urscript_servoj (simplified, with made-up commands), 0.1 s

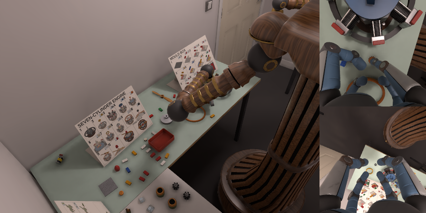R joints 76 79 -89 142 84 -100 -18, 435 -301 1116, 0 0 -100, 10 100 0, 43, tips 0 -32 179, 32 0 179, 0 31 179, -32 0 179. L joints 64 54 -116 120 49 -78 128, 487 134 830, 4 -18 -98, -45 -88 14, 16, tips 0 1 179, 34 0 132, 0 -34 132, -34 0 132. Torso joints 443. Base. Camera -408 981 1965, 64 -32 -70, -52 -85 -9
right: servoj([1.3203, 1.3726, -1.5453, 2.4869, 1.4651, -1.7439, -0.3180])
right: rq_move(199)
right: set_thumb([0.000, -0.032, 0.179])
right: set_index([0.032, 0.000, 0.179])
right: set_middle([0.000, 0.031, 0.179])
right: set_ring([-0.032, 0.000, 0.179])
left: servoj([1.1245, 0.9492, -2.0243, 2.0913, 0.8555, -1.3699, 2.2280])
left: rq_move(234)
left: set_thumb([0.000, 0.001, 0.179])
left: set_index([0.034, 0.000, 0.132])
left: set_middle([0.000, -0.034, 0.132])
left: set_ring([-0.034, 0.000, 0.132])
set_torso([0.443])
set_base([0.000, 0.000, 0.0000])

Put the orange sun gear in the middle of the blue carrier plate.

right: servoj([1.3192, 1.3732, -1.5441, 2.4862, 1.4664, -1.7443, -0.3176])
right: set_middle([0.000, 0.032, 0.179])
left: servoj([1.1236, 0.9466, -2.0301, 2.0832, 0.8525, -1.3678, 2.2267])
left: rq_move(226)
left: set_thumb([0.000, 0.007, 0.182])
left: set_index([0.034, 0.000, 0.133])
set_base([0.000, 0.000, 0.0001])
